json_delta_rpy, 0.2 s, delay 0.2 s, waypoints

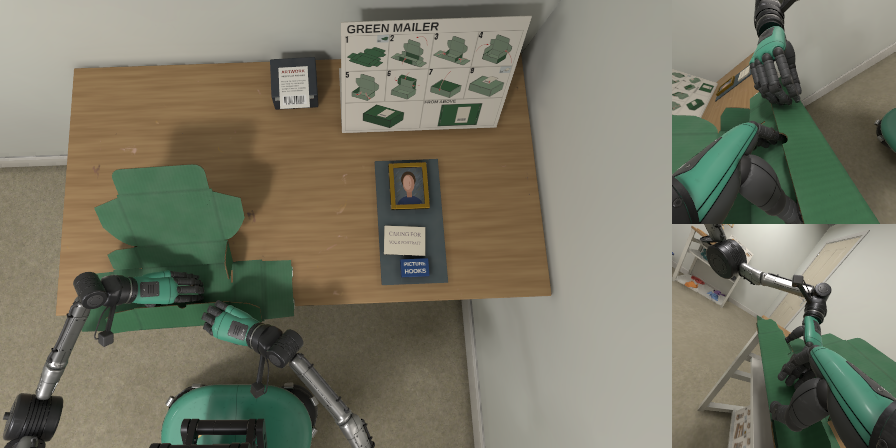R 476 -81 838, 13 38 -91, 29 86 41, 31, tips 15 24 124, 21 70 125, 4 70 125, -13 70 122, -28 73 109. L 540 41 816, -6 -4 -100, -12 99 -3, 96, tips 16 8 122, 21 -104 125, 4 -106 125, -13 -107 122, -28 -104 102. Base. Camera 526 -355 1928, 18 0 -98, 0 -100 0

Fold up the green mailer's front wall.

{"right": {"position": {"x": -28.1, "y": -3.0, "z": -2.7}, "rotation": {"roll": 14.3, "pitch": -4.3, "yaw": 0.3}, "thumb": {"thumb_x": -0.5, "thumb_y": 0.5, "thumb_z": 0.3}, "middle": {"middle_x": 0.0, "middle_y": 0.2, "middle_z": -0.4}, "ring": {"ring_x": -2.6, "ring_y": 6.4, "ring_z": 1.7}, "little": {"little_x": -0.1, "little_y": 0.0, "little_z": 0.0}}, "left": {"position": {"x": -1.8, "y": 0.7, "z": -9.9}, "rotation": {"roll": 1.5, "pitch": 1.2, "yaw": -0.5}, "grip": 0.99, "thumb": {"thumb_x": 1.2, "thumb_y": -0.6, "thumb_z": 0.2}, "index": {"index_x": 0.0, "index_y": -1.0, "index_z": -0.5}, "middle": {"middle_x": 2.9, "middle_y": 5.2, "middle_z": 1.8}, "ring": {"ring_x": -0.1, "ring_y": -0.1, "ring_z": 0.0}}, "base": {"forward": -0.2, "left": 0.0, "turn_left": 0.0}}
